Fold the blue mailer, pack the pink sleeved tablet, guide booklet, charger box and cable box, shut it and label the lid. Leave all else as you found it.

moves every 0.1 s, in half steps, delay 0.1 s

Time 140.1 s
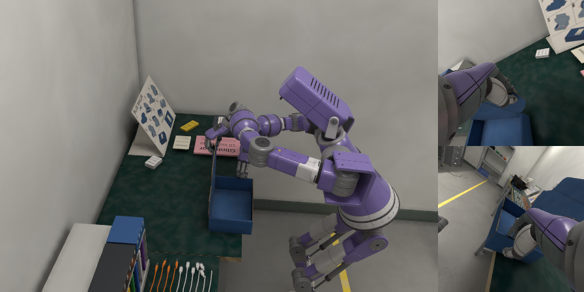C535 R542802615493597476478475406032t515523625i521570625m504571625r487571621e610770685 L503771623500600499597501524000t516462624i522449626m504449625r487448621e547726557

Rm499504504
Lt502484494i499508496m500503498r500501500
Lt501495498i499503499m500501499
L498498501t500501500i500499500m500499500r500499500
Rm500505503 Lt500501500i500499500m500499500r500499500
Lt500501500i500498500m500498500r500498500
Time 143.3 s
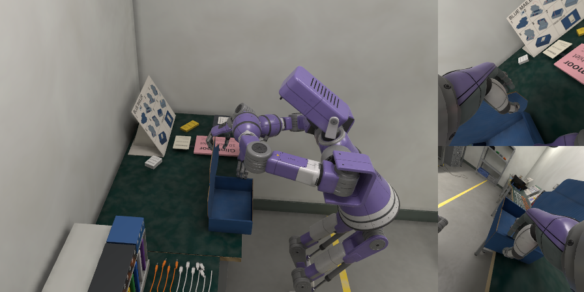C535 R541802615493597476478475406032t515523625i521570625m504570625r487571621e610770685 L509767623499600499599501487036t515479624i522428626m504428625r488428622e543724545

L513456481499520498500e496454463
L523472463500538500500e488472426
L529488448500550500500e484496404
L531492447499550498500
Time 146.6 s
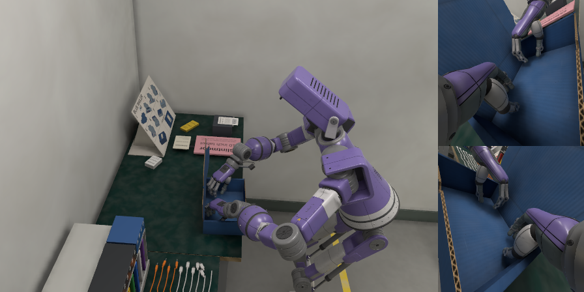C535 R509816597481597484427475436032t515523625i521570625m504571626r487571621e596787664 L507816559483597519563525427036t515479624i522428626m504428625r488428622e566752470

R484500501 L481498500
R498498501 L496496499r500500499
R515486499 L516486497
R530468501 L530468496
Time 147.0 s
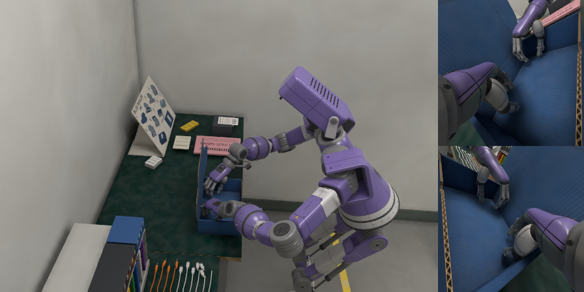C535 R507815597481597484428475436032t515523625i521570625m504571626r487571621e593787662 L504816559482597518564525427036t515479624i522428626m504428625r488428621e563751472

R538438506 L539438491
R539416510 L535414486r500500501
R532418513 L531418485
R522442507 L522444490
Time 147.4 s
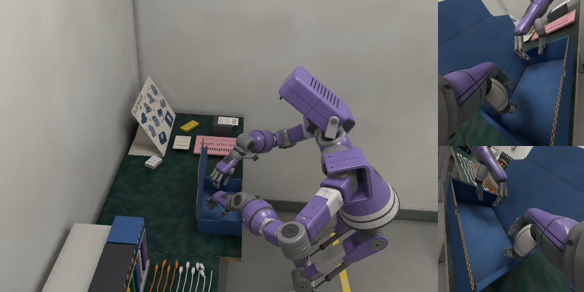C535 R513804598480597484428474436032t515523625i521570625m504571626r487571621e595784667 L511804558482597519564526427036t515479624i522428626m504428625r488428621e568746466

R510468505 L511470494
R503490501 L503490497
hold
hold
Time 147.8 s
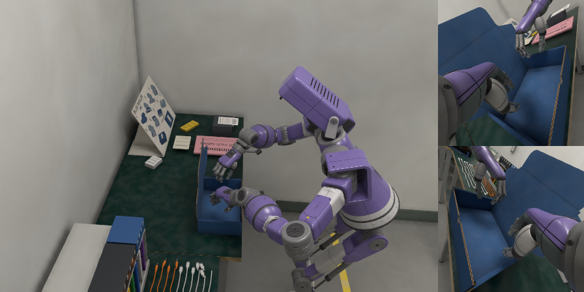C535 R516796599480597484428475436032t515523625i521570625m504571626r487571621e594781670 L514796556482597518564526427036t515479624i522428626m504428625r488428622e570742463

hold
hold
R502500499
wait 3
L502494489
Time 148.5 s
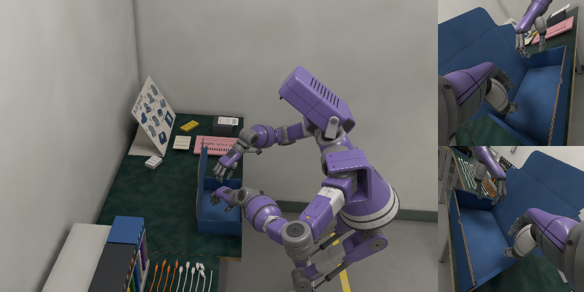C535 R516796599480597484428475436032t515523625i521570625m504571626r487571621e594781670 L514796556482597518564525427036t515479624i522428626m504428625r488428622e570742463

L504488473
L506478449500498500500e536470469
L507472432499492498500e547462463
L499478422496474493500e548476467
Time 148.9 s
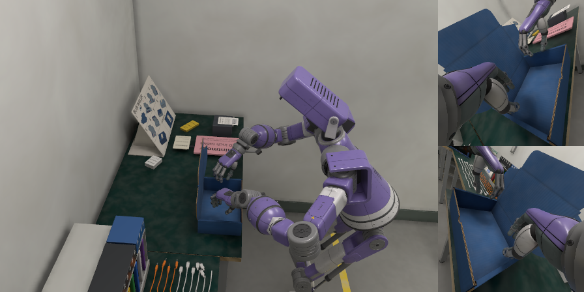C535 R516796599480597484428475436032t515523625i521570625m504571626r487571621e594781670 L515793549482597518565525428036t515479624i522428626m504428625r488428622e574739460

L491492425494458487500e537492477
L488500428493448485500e525496485
L486502429491446486500
L486502427491444486500
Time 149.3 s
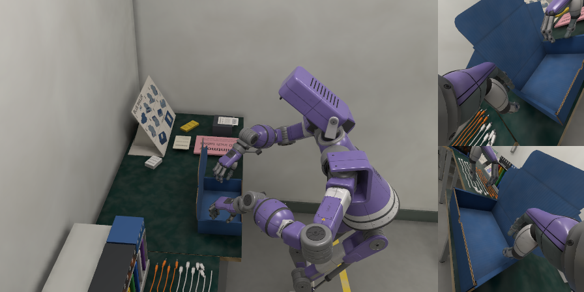C535 R516796599480597484428475436032t515523625i521570625m504571626r487571621e594782670 L513791532486599509586516451036t515479624i522428626m504428625r488428622e582736454

L484506427494446487500
L478514427495448485500
L471524425494448483500
L461536422497448480500
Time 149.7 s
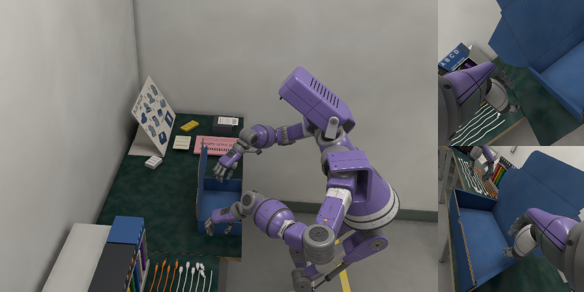C535 R516796599480597484428475436032t515523625i521570625m504571626r487571621e594782670 L510793516495600501599505487036t515479624i522428626m504428625r488428622e584735453

L454548421501448478500e472504516
L452550421501450478500
L457544428502456480500
L470534449501468485500
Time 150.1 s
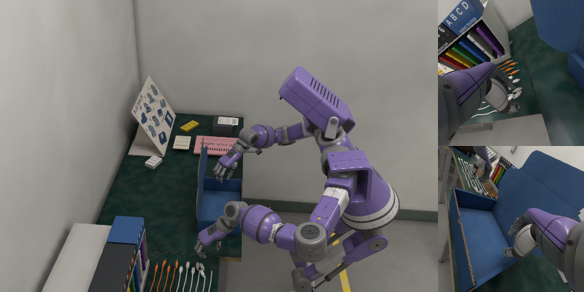C535 R516796599480597484428475436032t515523625i521570625m504571626r487571621e594782670 L501803500511599503597489523036t515479624i522428626m504428625r488428622e578737456

L480522467499478492500
L490510484
L498502494500498500500
L500500500
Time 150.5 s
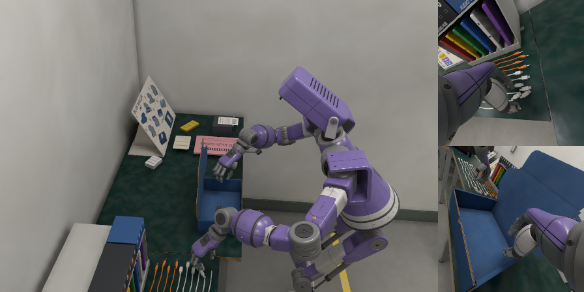C535 R516796599480597484428475436032t515523625i521570625m504571626r487571621e594782670 L498807494516599505592484536036t515479624i522428626m504428625r488428622e575738459

hold
L501502502
L503506508
L504514513500498500500
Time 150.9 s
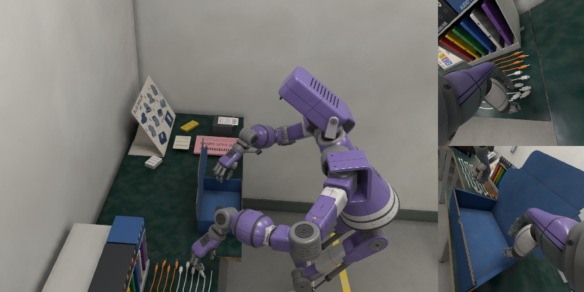C535 R516796599480597484428475436032t515523625i521570625m504571626r487571621e594782670 L498807494516599505592483536036t515479624i522428626m504428625r488428622e575738459

L511528526500496500500
L513536533500494500500
L512534528
L505528515
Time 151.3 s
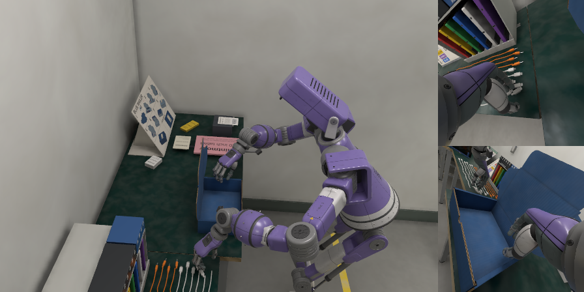C535 R516796599480597484428475436032t515523625i521570625m504571626r487571621e594782670 L500813499516599506591483539036t515479624i522428626m504428625r488428622e573741460

L502520506
L501514502
L500508500
L502504499
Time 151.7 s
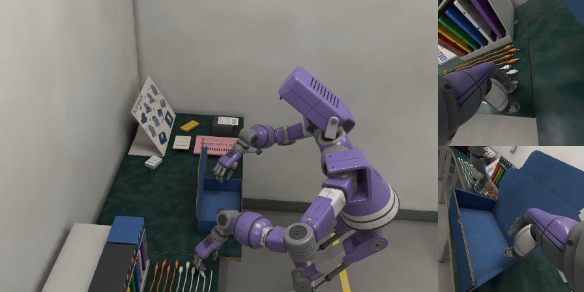C535 R516796599480597484428475436032t515523625i521570625m504571626r487571621e594782670 L500817501515599506591484539035t515479624i522429625m504428625r488428622e572743461

L508502499500502500500i499499500
L515502499500504500500
L518504498499508498500
L520504497499510498500
